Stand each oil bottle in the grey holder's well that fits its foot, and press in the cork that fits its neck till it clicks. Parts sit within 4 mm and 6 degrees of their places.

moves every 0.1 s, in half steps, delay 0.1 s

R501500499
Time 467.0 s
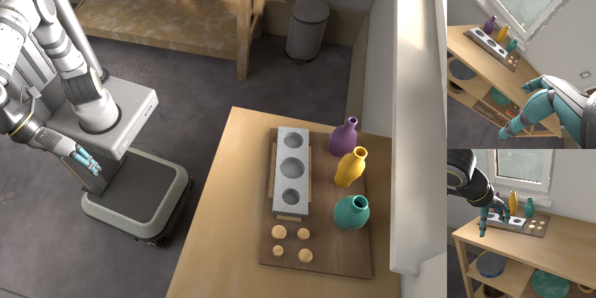C558 R413653337500600500592500461081t513490603i518589604m503590605e381613422

B503498501
B512494504
B525488508
B536482512
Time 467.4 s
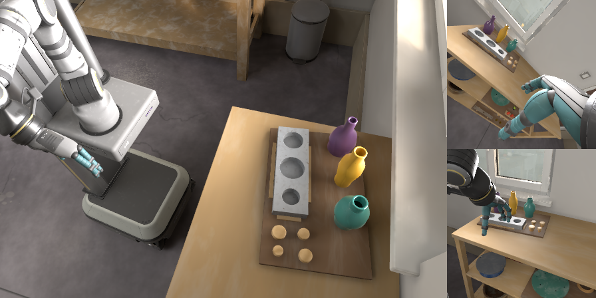C558 R415652335500600500592500461081t513490603i518589604m503590605e382613421

B545477515
B552473518
B556472519
B556472519
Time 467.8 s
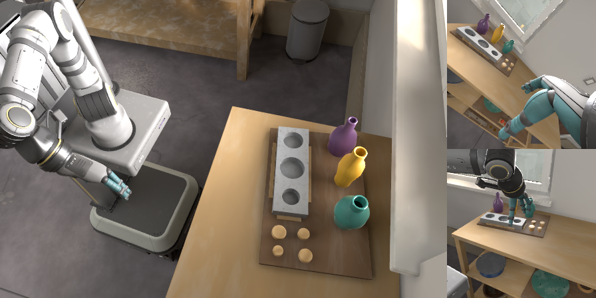C558 R435653320500600500594500466081t513490603i518589604m503590605e396613405

B553473518
B547476516
B540480513
B530485510
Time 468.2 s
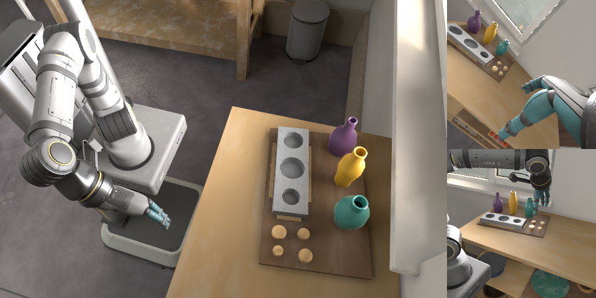C558 R458653303500600500596500471081t513490603i518589604m503590605e417613385

B517491506
hold
hold
hold
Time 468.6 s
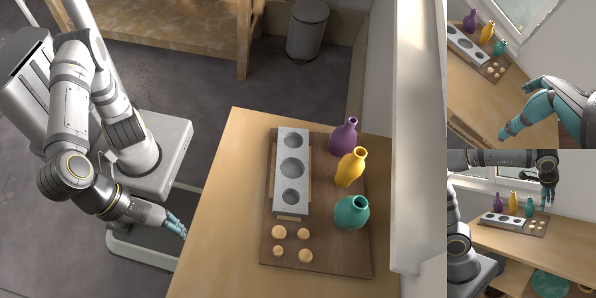C558 R462653301500600500596500472081t513490603i518589604m503590605e420613381

hold
R525506504t500501501i500499501m500498500
R549512510t500507501i500493501m500493500
R584522519499500499500t500511501i500488501m500488500
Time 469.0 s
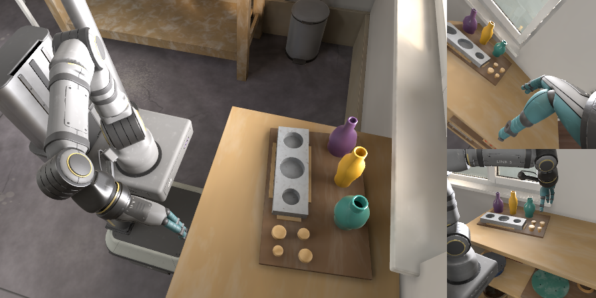C558 R463653301500600500596500472081t513491604i518587605m503588605e420613381

R608528524t500514501i500490500m500488500
R625532528499502496500t500505500i500494499m500494500
R631536530t500504500i500500499m500495500
R634536530499502496500t500501500m500499500
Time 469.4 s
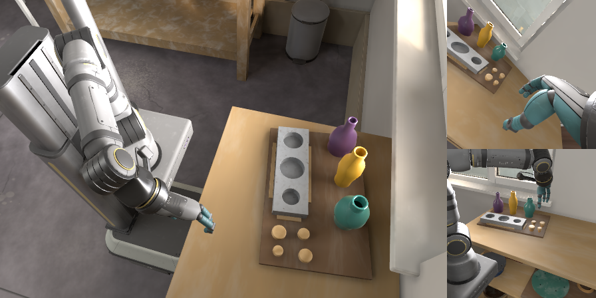C558 R483658305501600500596499471060t513503605i518575606m503576605e422613380

R634536530499500496500t500512500i500494500m500496500
R634536530499500496500t500502500i500498500m500498500
R634536530499500496500t500508500i500495500m500496500
R634536530497502494500t500497500i500501500m500499500
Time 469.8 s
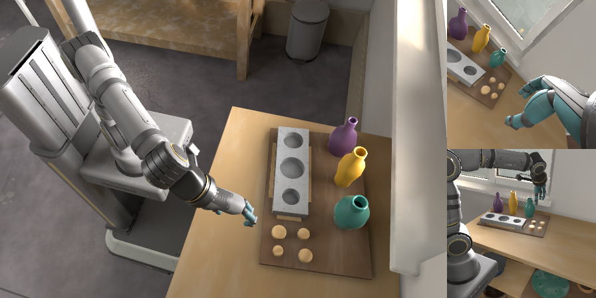C558 R504664310503600499596497471051t513509605i518572606m503572605e427613375

R634536530
R634534530i500501500m500501500
R634536530499502496500
R634536530
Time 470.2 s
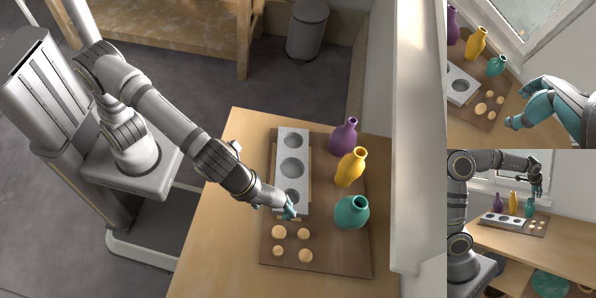C558 R525670315504600499595496470053t513507605i518573606m503572605e436615369

R636536532497500494500
R634536530497500494500t500499500
R634536530
R633538529499502496500
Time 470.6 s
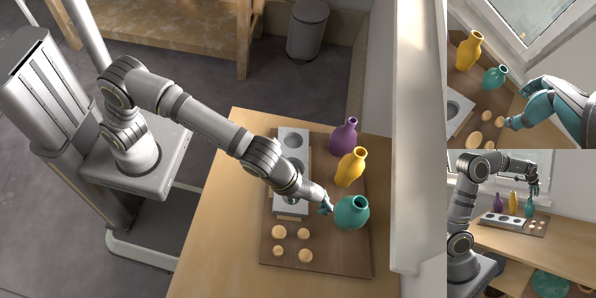C558 R546675320506600498595494470054t513506605i518573606m503572605e449620363

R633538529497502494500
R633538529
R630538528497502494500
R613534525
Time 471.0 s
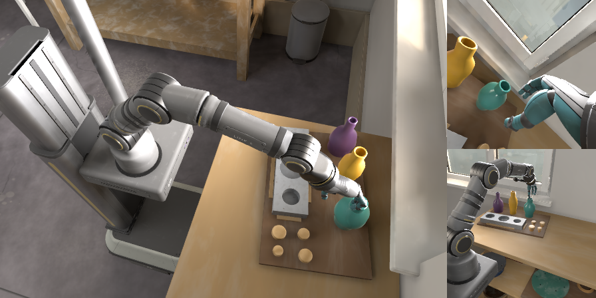C558 R568681325508600497595492469054t513506605i518573606m503572605e466632360

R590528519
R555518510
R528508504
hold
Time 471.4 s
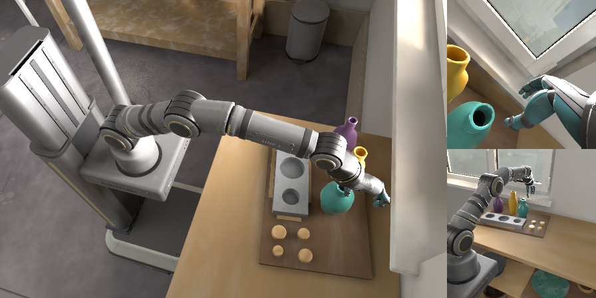C558 R579685328509600497594491469054t513506605i518573606m503572605e475642360

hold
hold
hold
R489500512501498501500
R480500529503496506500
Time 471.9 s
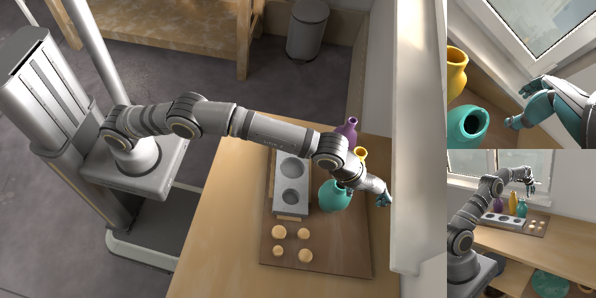C558 R579685328509600497594490469054t513506605i518573606m503572605e475642360

R468500548504494510500
R460502560504492513500
R460504557504492513500
R465504548504492513500
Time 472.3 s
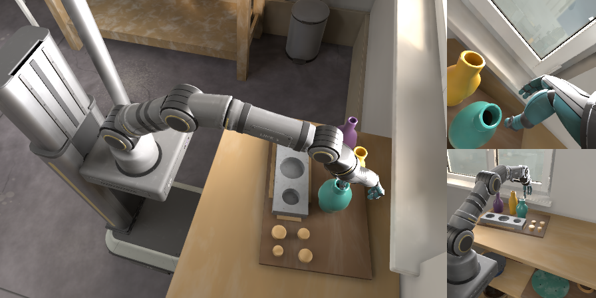C558 R575685335504600498596495472054t513506605i518573606m503572605e471636364

R477502531
hold
hold
hold
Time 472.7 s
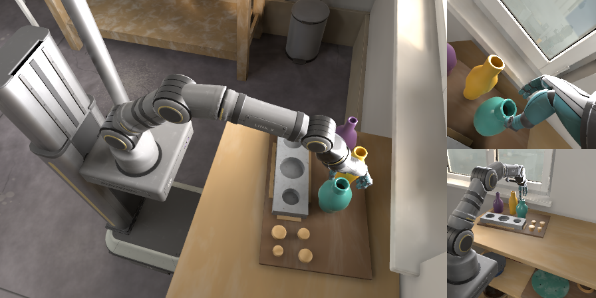C558 R571686340500600500597500474054t513506605i518573606m503572605e469634365

hold
R499522499t500501500i500498500m500499500
R499544499t500503500
R499552499t501512499i500493499m500496499
R499542499t500503500i500496500m500495500
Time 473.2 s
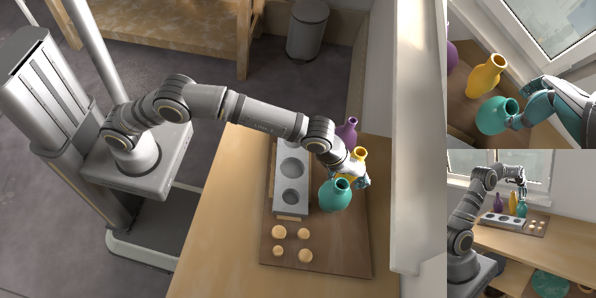C558 R571690340500600500597500475051t513508605i518571605m503572605e470634365

R499526499t500504500i500495500m500495500
Rt499503500i500495500m500496500
Ri500495500m500495500
Rt500504500i500495500m500495500
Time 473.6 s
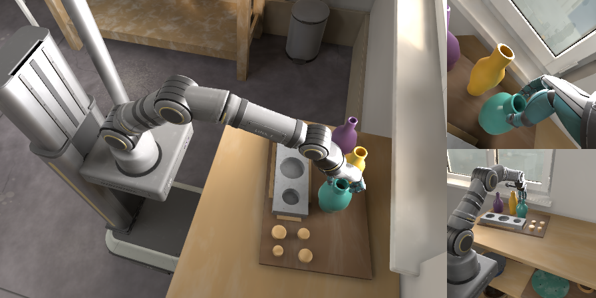C558 R570694340500600500597500474038t513514605i518564605m504566605e470634365

Rt500499500i500501500m500495500
Ri500501500m500495500
Rt501510498i500493499m500498499
Rt502521495i500486497m500496498
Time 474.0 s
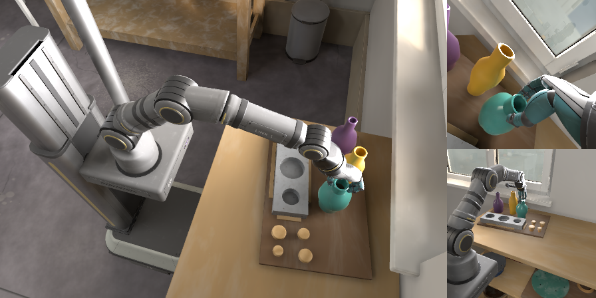C558 R571694340500600500597500474035t513514605i518563605m503562605e470634365

Rt501517497i500489498m500497499
Rt501517497i499489498m500495499
Rt501519496i499488498m500494499
Rt501520495i499486497m500492498
Rt501521495
Ri499485496
R500498497t501522494
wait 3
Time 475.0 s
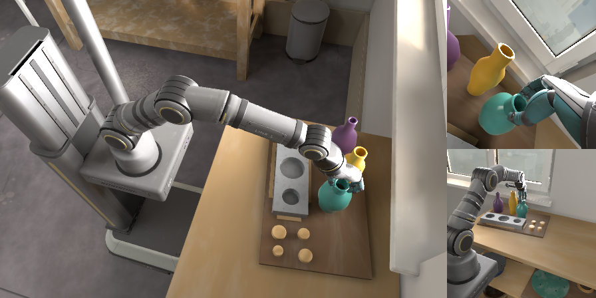C558 R571694340500600500597500474033t513516604i517562605m503562605e470634365

R496490498500498497500t502524493i500484496m501492498
R489480499500496497500
R474460504499492493500t502525493
R458444513499488490500t502527492i499482495m500490497
R439436531499484487500
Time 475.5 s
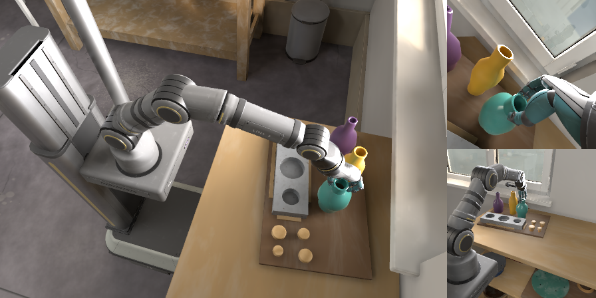C558 R569691340502600500597498477032t513517604i519561605m503562605e466630365

R423438552499482484500
R416450578499480484500
R416466602499478484500
R425478621499478484500
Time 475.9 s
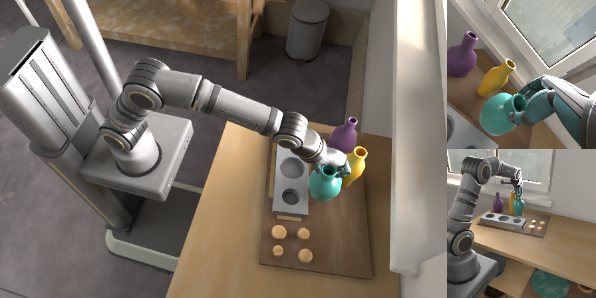C558 R557682349511599500599489487032t512517604i519561605m503561605e450619369

R436488632499478484500
R446494640499478484500
R452500642499478484500
R457504632499480484500
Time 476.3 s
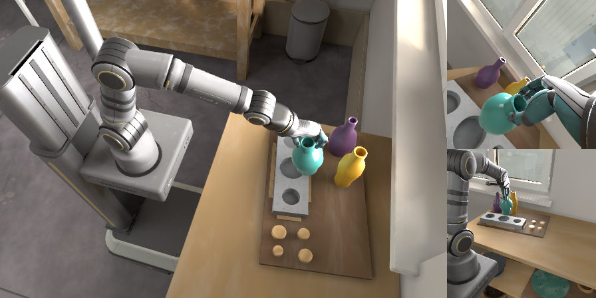C558 R548680367519598501598481497032t512517604i519561605m503561605e440615374

R462506617499482487500
R472506589499486490500
R481504560499490493500
R491502535
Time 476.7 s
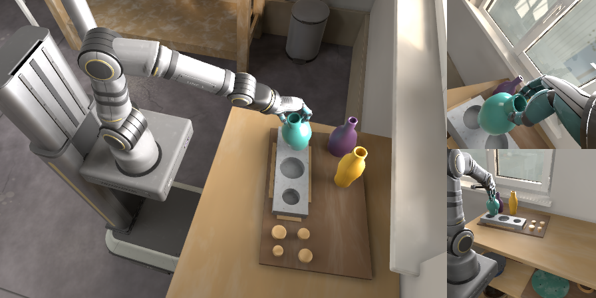C558 R542681387526596502596474508032t512517604i519561605m503561605e432614379

R495500515
R498498507501498499500
Rt504527492i498482495
hold
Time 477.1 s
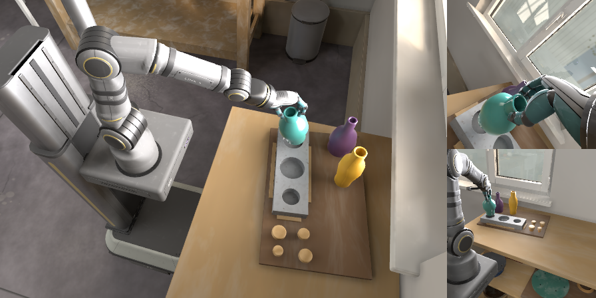C558 R541682391528596503595472510032t512517604i519561605m503561605e431613380

hold
hold
hold
R500506497
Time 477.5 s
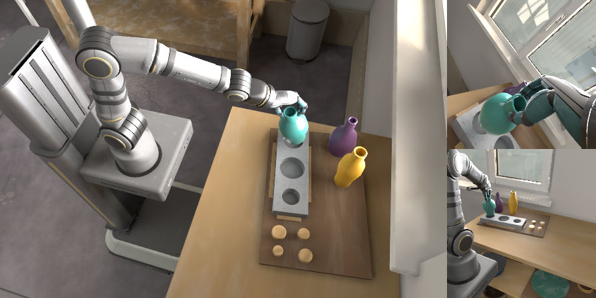C558 R541682392528596503595472510032t513516605i517561605m503561605e431613380

R501516499501500501500
R499522499
R499522499
R496518498
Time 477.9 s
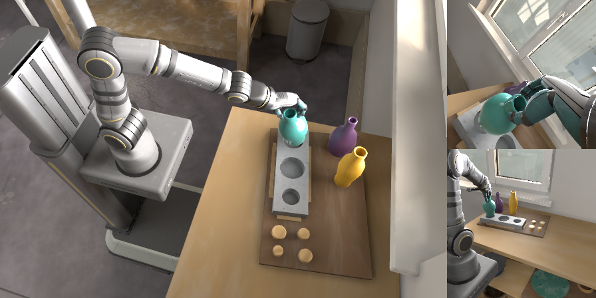C558 R541685392527596503596473510032t513516605i517561605m503561605e433614380

R496516498t501528491m501491497
R496514498499500501500
R500512500500500506500
R510508502498500513500
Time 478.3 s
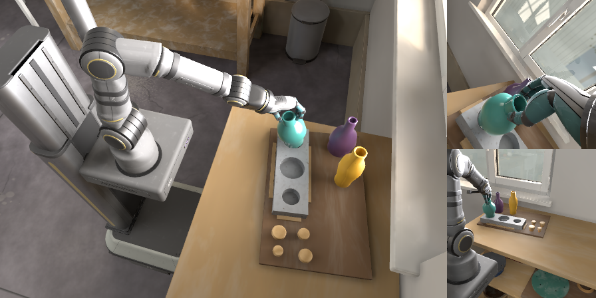C558 R540688391527596503596473510032t512516604i517561605m503561605e434614379

R520506501498500518500
R518502500496502517500
R513500496
hold
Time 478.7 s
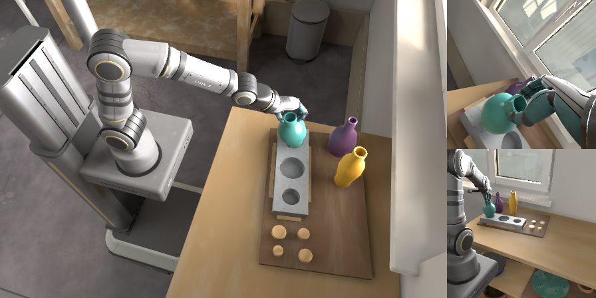C558 R543689392518598502598482511032t512517605i517561605m503561605e438615379

hold
hold
R499498499
R508500500501500507500
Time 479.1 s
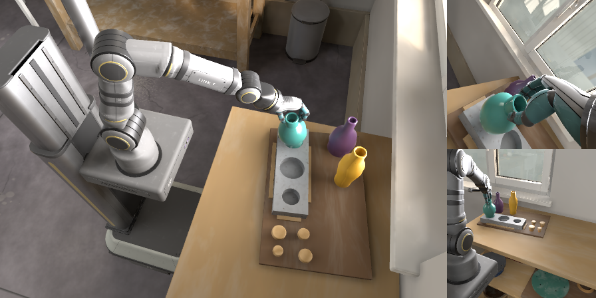C558 R543689392517598501598483510032t512517605i517561605m503561605e439615379

R524504503499500520500e542512487
R535508503497500527500e559518485
R535510501499500525500e559520488
R527510500498500518500t501514497i500491498m501495498
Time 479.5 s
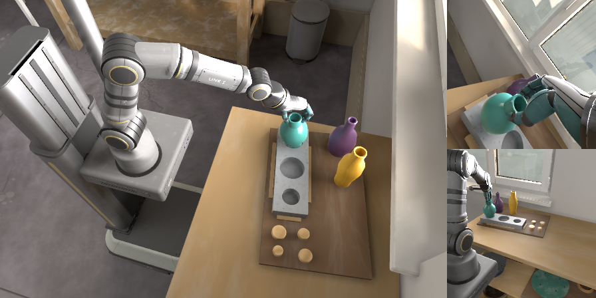C558 R546690392507600501599493510032t512517604i517561605m503561605e443616378

Rt501500500i500499500m500499500
R506504500t500499500i500501500m500501500
Rt500499500i500502500m500502500
Rt500499500i500502500m500502500
